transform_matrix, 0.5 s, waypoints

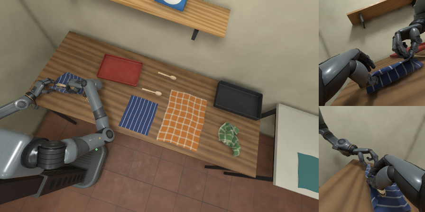R 472 21 67, -35 49 -80, 26 87 42, 0, tips 17 41 122, 24 54 123, 6 52 123, -14 43 56. L 483 148 57, 63 -37 -68, -73 2 -69, 25, tips 17 -24 123, 25 -66 125, 6 -66 124, -13 -41 66. Base. Camera 139 -585 1146, 35 -2 -94, 24 -96 11
right matrix: -0.902 0.256 -0.349 0.472 0.060 0.872 0.485 0.021 0.428 0.416 -0.802 0.067; gripper: 0.000; thumb: 0.017 0.041 0.122; index: 0.024 0.054 0.123; middle: 0.006 0.052 0.123; ring: -0.014 0.043 0.056
left matrix: -0.266 -0.728 0.632 0.483 -0.928 0.015 -0.373 0.148 0.262 -0.685 -0.680 0.057; gripper: 0.025; thumb: 0.017 -0.024 0.123; index: 0.025 -0.066 0.125; middle: 0.006 -0.066 0.124; ring: -0.013 -0.041 0.066
base: 0.000 0.000 0.000

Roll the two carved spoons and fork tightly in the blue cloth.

right matrix: -0.902 0.256 -0.349 0.472 0.060 0.872 0.485 0.020 0.429 0.416 -0.802 0.067; thumb: 0.018 0.049 0.118; index: 0.024 0.049 0.121; middle: 0.006 0.049 0.121; ring: -0.013 0.043 0.056
left matrix: -0.236 -0.784 0.574 0.478 -0.931 0.013 -0.365 0.149 0.278 -0.620 -0.733 0.054; gripper: 0.011; thumb: 0.017 -0.031 0.123; index: 0.025 -0.058 0.125; middle: 0.006 -0.058 0.124; ring: -0.013 -0.040 0.066
